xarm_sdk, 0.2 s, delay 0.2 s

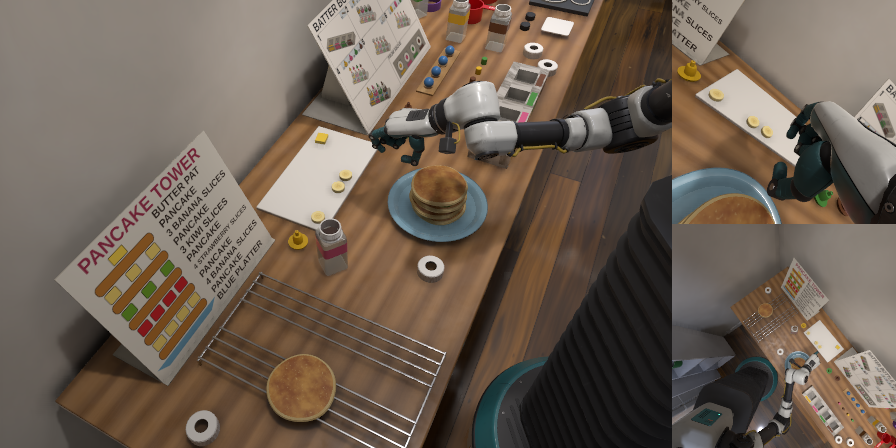R 464 -432 972, 20 -11 -97, 84 -49 23, 20, tips 17 24 106, 16 74 108, 7 43 73, -10 40 65, -21 39 59. Base. Camera 658 367 1760, -5 -63 -77, -99 13 -4
arm.set_servo_cartesian([463.5, -432.1, 972.5, 166.6, -0.1, 60.0])
arm.set_gripper_position(177)
arm.move_thumb(16.7, 23.5, 105.9)
arm.move_index(16.5, 73.7, 107.7)
arm.move_middle(6.5, 43.5, 72.8)
arm.move_ring(-9.5, 40.3, 65.2)
arm.move_little(-21.4, 39.0, 58.6)
base.move(0.0, 0.0, 0.0)

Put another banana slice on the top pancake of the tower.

arm.set_servo_cartesian([530.4, -474.5, 922.1, 176.0, -0.2, 60.1])
arm.set_gripper_position(215)
arm.move_thumb(16.7, 19.2, 105.9)
arm.move_index(16.6, 74.9, 107.4)
arm.move_middle(6.5, 43.4, 74.5)
arm.move_little(-21.2, 38.9, 58.6)
base.move(0.0, 0.1, 0.0)
